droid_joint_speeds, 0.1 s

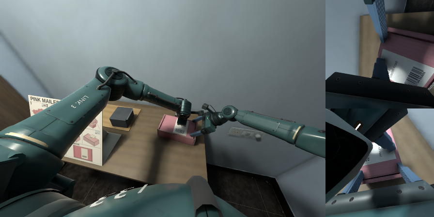R joints 77 28 -101 71 123 -43 -66, 544 -36 79, 5 66 -75, 100 -4 4, 95. L joints 92 9 -122 78 62 -50 -5, 592 29 81, 53 -3 -85, -85 3 -53, 0. Torso joints 497. Base. Camera 107 23 569, 73 21 -65, 28 -96 0

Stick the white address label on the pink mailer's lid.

[0.00, 0.00, 0.00, -0.01, 0.00, 0.00, 0.00, 0.13, -0.03, 0.00, 0.00, -0.02, -0.02, 0.01, 0.00, 1.00, 0.000, 0.000, 0.000, 0.00]
